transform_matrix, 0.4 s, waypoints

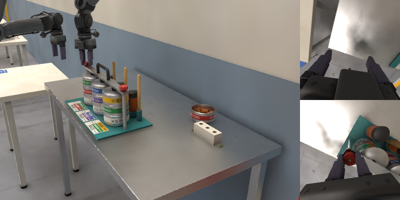R 260 -18 200, 0 0 -100, 50 -87 0, 31. L 257 296 179, 0 0 -100, 0 -100 0, 94. Base. Camera -451 -1308 583, 61 69 -38, 75 -66 0
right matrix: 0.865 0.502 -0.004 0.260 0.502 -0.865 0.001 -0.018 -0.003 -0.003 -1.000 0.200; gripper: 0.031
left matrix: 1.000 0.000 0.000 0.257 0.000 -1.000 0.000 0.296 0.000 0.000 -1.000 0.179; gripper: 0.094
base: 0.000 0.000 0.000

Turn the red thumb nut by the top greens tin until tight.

right matrix: 0.999 -0.049 -0.003 0.260 -0.049 -0.999 0.002 -0.018 -0.003 -0.002 -1.000 0.200; gripper: 0.001
left matrix: 1.000 -0.001 0.000 0.257 -0.001 -1.000 0.000 0.296 0.000 0.000 -1.000 0.179
